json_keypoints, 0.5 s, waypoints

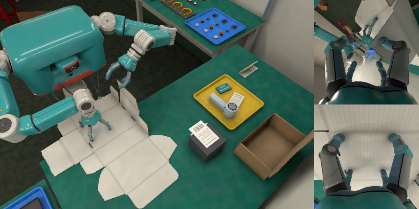R 444 -39 13, 1 1 -100, 68 74 1, 119, tips 0 -67 123, 66 0 123, 0 66 123, -67 0 123. L 398 125 198, 3 -79 -62, -2 62 -79, 79, tips 0 46 124, 46 0 124, 0 -46 123, -46 0 123. Base. Camera 1050 -123 941, -47 35 -81, 59 81 0
{"right": {"points": [443.3, -39.9, 133.5, 396.8, -90.6, 12.9, 490.9, 12.2, 14.0], "thumb": [0.0, -66.6, 122.8], "index": [66.5, 0.0, 123.2], "middle": [0.0, 66.2, 123.0], "ring": [-66.6, 0.0, 122.5]}, "left": {"points": [394.4, 219.2, 272.5, 397.1, 155.2, 159.6, 399.1, 94.3, 237.4], "thumb": [0.0, 46.2, 123.7], "index": [46.3, 0.0, 123.7], "middle": [0.0, -46.0, 123.1], "ring": [-46.1, 0.0, 123.3]}, "base": [0.0, 0.0, 0.000]}

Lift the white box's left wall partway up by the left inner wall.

{"right": {"points": [443.6, -42.1, 126.8, 397.8, -90.7, 5.8, 490.3, 10.2, 7.7], "thumb": [0.0, -64.5, 123.4], "index": [64.5, 0.0, 123.9], "middle": [0.0, 66.3, 122.7], "ring": [-64.5, 0.0, 123.2]}, "left": {"points": [397.2, 175.3, 264.7, 400.5, 101.8, 158.0, 402.8, 48.3, 239.7], "thumb": [0.0, 44.6, 122.9], "index": [46.7, 0.0, 123.7], "middle": [0.0, -45.9, 123.1], "ring": [-46.0, 0.0, 123.3]}, "base": [-0.2, 0.0, 0.000]}
